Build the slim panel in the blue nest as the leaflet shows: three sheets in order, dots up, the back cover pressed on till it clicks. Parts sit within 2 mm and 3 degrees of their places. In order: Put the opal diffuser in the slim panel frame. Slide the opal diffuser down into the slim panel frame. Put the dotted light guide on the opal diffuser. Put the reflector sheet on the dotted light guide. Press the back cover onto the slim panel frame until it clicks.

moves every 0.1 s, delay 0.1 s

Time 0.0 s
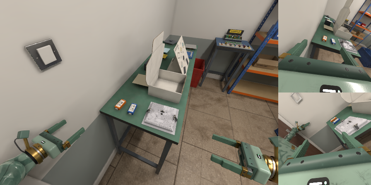C542 R568606294417519552555535576110e607596194 L428613318541521589591488461110e408604198

hold
B502499496
B508496485
B515493471
B521489459
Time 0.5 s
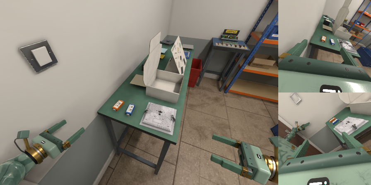C542 R568606294417519552555534576110e607596195 L428612319541520589591488461110e409604197

B526486448
B530484441
B532483437
B532483437
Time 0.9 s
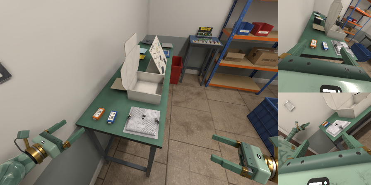C542 R568606294417519552555534576110e606596195 L428613318541520589591488461110e408604194

B530484441
B527486448
B522489458
B515493470
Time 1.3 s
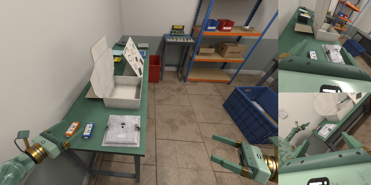C542 R568606294417519552555535576110e606596195 L428613318541521589591488461110e408604195

B508496485
hold
hold
hold
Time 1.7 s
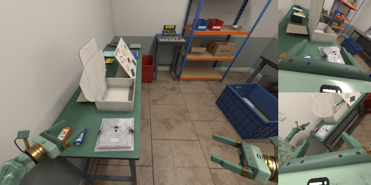C542 R568606294417519552555535576110e607596194 L428613318541521589591488461110e408604198

hold
hold
hold
L500500500505502510500
L500500500510505522500
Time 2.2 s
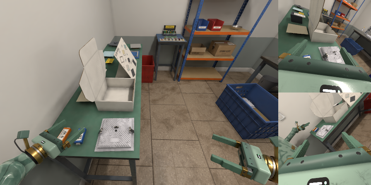C542 R568606294417519552555534576110e607596194 L428613318541521589591488461110e408604198

L500500500515507532500
L500499500519509540500e503502500
L500500500521510543500
L500500500521510544500
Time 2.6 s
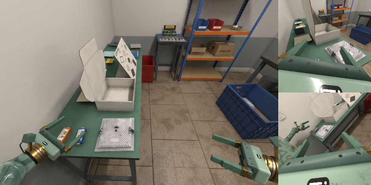C542 R568606294417519552555535576110e607596194 L428613318541521589581537454110e409604198

L500500499521510544500e503501500
L500499499521510544500
L500499500521510544500e503502501
L500500500521510544500
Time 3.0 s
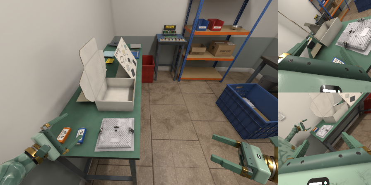C542 R568606294417519552555534576110e607596194 L428612318541521589531589466110e410604198

L500500500521510544500
L500500500521510544500e502501501
L500500500521510544500
L500500500521510544500e503502501
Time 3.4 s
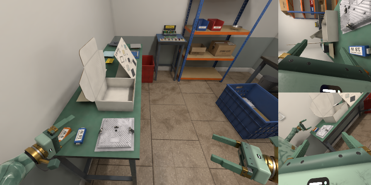C542 R568606294417519552555534576110e607596194 L428612318541520589464593495110e411605198

L500499500521510544500
L500499500521510544500e503501501
L500500500521510543500
L500500499521510543500
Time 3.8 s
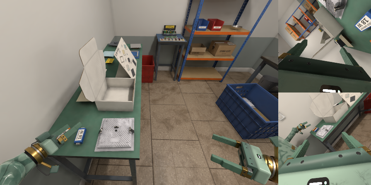C542 R568606294417519552555535576110e607596194 L428612318541520589416547528110e412605198

L500500499521510544500e503502500
L500500500520509544500
L500500500519509540500
L499500502517508535469e502502503
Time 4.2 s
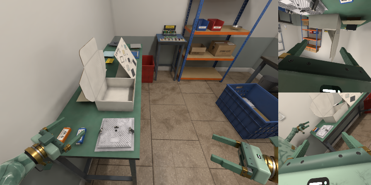C542 R568606294417519552555535576110e607596194 L428612318541521589414477545110e413606199

L493505514510503527500
L488510528504498521460
L485512535501496517469e503513533
L483512536500495516500e505513535
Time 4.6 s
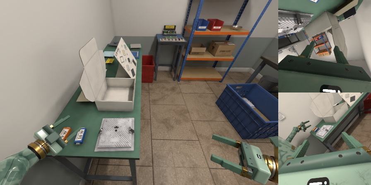C542 R568606294417519552555534576110e607596194 L425615324537524590436436543058e413609205

L483513537499495517500e505511537
L484513537498496517500e505509538
L484513537498496517500e506507538
L483513537498496517500e505505538
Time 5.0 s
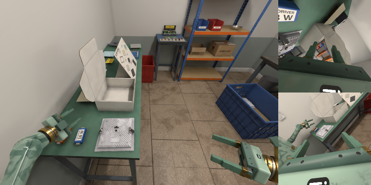C542 R568606294417519552555534576110e607596194 L418620340525532591452422540048e414613220

L483513537497497517500e505503539
L483513538496497517500e504500540
L483513538496497517500e504498541
L483513537495498517500e503495541
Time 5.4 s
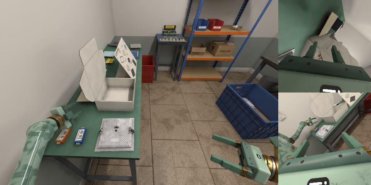C542 R568606294417519552555534576110e607596194 L411626357512540591472414542048e415614237

L484512536494499516500e503492540
L485511533495499514500
L488509526496499511500
L491506518497499508500
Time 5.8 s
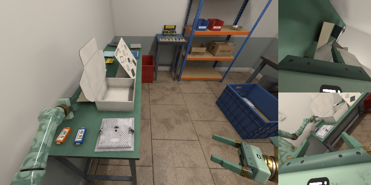C542 R568606294417519552555535576110e607596194 L404632372501548588492413548048e416611254

L495503510498499504500
L498501503
hold
hold
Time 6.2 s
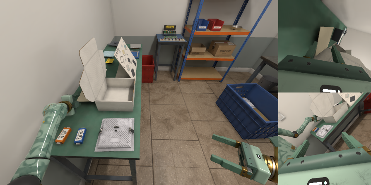C542 R568606294417519552555535576110e607596194 L401634377496551586498414550048e416609260

L500500500
hold
L500500501
L503504506
L506509512500501500500
L508514518
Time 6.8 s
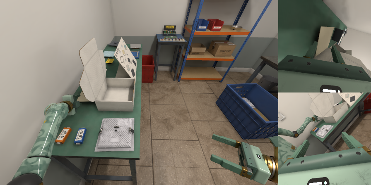C542 R568606294417519552555534576110e607596195 L402635379497551586498414551048e416609261

L508517521
L506516522500501500500
L504513520
L502509516
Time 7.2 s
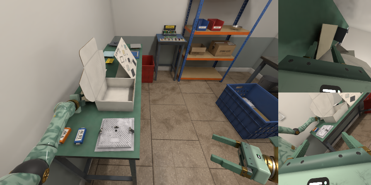C542 R568606294417519552555535576110e607596194 L405642388498551586499414551048e418604270

L501507512
L500503506
L499501502
hold
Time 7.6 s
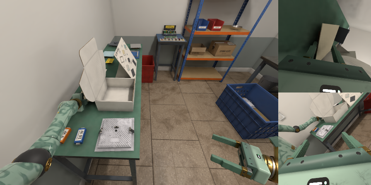C542 R568606294417519552555535576110e607596194 L405645393498551586499414551048e418600277

hold
L500499500
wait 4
L501499500
hold
hold
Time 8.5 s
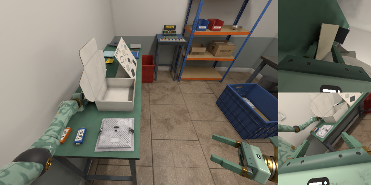C542 R568606294417519552555535576110e607596194 L405645393498551586499414551048e419600277

hold
L500498497500500500476
L500496495500500500460
L500493495500500500473
L500492496
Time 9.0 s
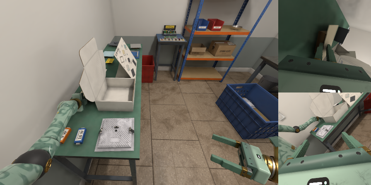C542 R568606294417519552555535576110e607596194 L405644392498550586499414550009e418601276

L500493498e504503498
L499490501
L500485506
L499479507
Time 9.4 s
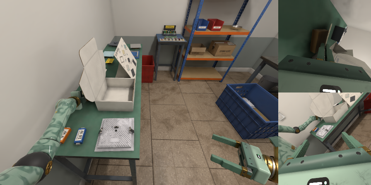C542 R568606294417519552555535576110e607596194 L405638392498548587499413548003e419602275

L495474497498499497500
L491467485501499496500
L490470469501499498500
L491475458500500501500e491518464
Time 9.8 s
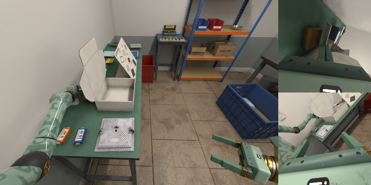C542 R568606294417519552555535576110e607596194 L403627391498549587496413549001e417602273

L492481452499500503500e492517460
L493485450498501504500e490514459
L494485449497501505500e487510459
L494486448497502504500e486506459
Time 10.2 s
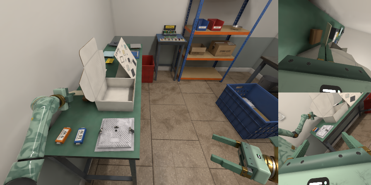C542 R568606294417519552555535576110e607596194 L400618371497550586499414550001e413609256

L496486449498504503500e484502458
L499487449497506501500e481498457
L505489448497509499500e479493455
L513491449497512497500e479489454
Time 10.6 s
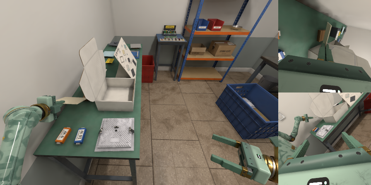C542 R568606294417519552555535576110e607596194 L399612349498554584505416554001e407611238

L525494453498516497500e484489456
L535497458500518497500
L538499464501517497500
L537500470502515498500
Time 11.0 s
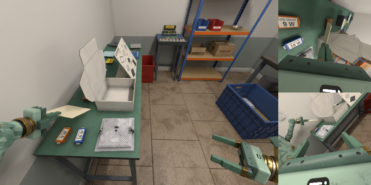C542 R568606294417519552555535576110e607596194 L409609329518556581514417554001e401607219

L529501478502512499500e505497479
L520501485501508499500
L511500492501505499500
hold
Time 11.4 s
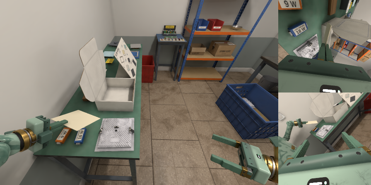C542 R568606294417519552555534576110e607596194 L421609319532554578521416550001e402605209

hold
hold
R500497500e504495499 L500497500e485487497
R500490499e510483498 L499490500e460460494
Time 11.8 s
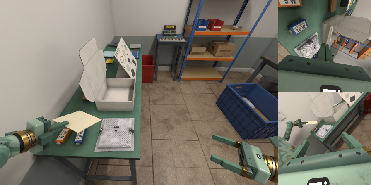C542 R568606294417519552555535576110e607596194 L422609318534553577522416549001e402605209

R500481499e514472498 L499482499500499500500e447437496
R499477499e514468499 L499477499e449428501
R500478500e512469500 L499477500e458430507
R501482500e510472500 L499481501e467437510
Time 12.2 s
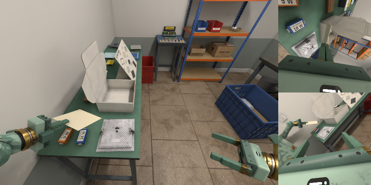C542 R568605296417519552555534576110e612592196 L422608320534553578521415549001e383588210

R500490500e508480500 L499489500e475449511
R497495500e497503499 L498499500500500499500
hold
hold
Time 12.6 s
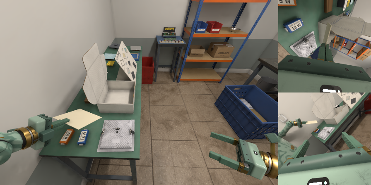C542 R568606297417519552555535576110e614591197 L422608321534553577521415549001e378583211

hold
hold
B500499501
B501494502
B502488505
